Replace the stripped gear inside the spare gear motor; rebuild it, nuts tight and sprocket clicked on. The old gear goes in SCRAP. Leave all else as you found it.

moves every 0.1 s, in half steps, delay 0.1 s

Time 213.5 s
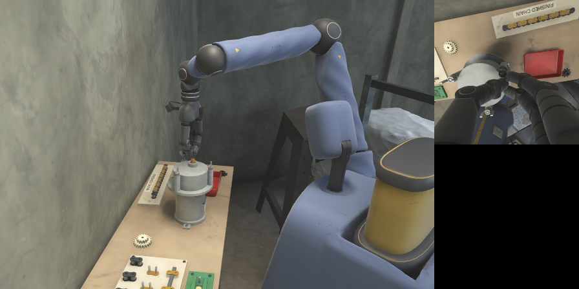C522 R479616523500600500533500594000t500493676i515509678m485505676e590521554

R501484497
hold
hold
hold
R499498520i500492497e508500504
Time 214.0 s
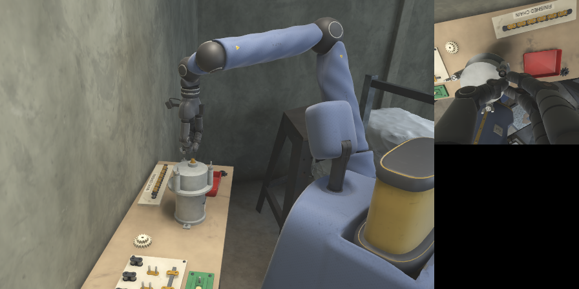C522 R479613523500600500533500594000t500493676i515509678m485505676e591520552

R497500546e511500509
R496502570500502500500e510504515
R495504585
R493510601500502500500
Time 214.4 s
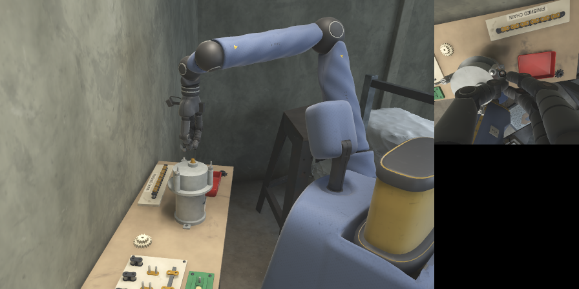C522 R478614532500600500533500594000t500492676i515509678m485505676e592520553

R493516611
R493526615501502502500e493528553
R494534613503504501500e486536562
R494544605
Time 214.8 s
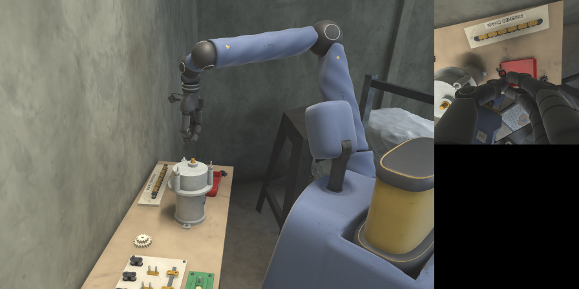C522 R477618555500600499535501594000t500492676i515509678m485505676e592524561

R493552594503502501500
R494562581503502501500
R496572573
R496582558503502501500
